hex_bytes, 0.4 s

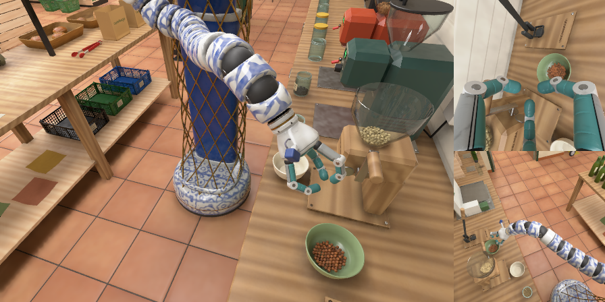R 205 424 335, 58 65 -49, -49 76 42, 29, tips 0 -23 133, 19 12 133, -19 12 132. Camera 672, -1 69 72, 100 2 0

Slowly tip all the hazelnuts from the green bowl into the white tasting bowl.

80096A931800800800CB0800800800800800800800800800
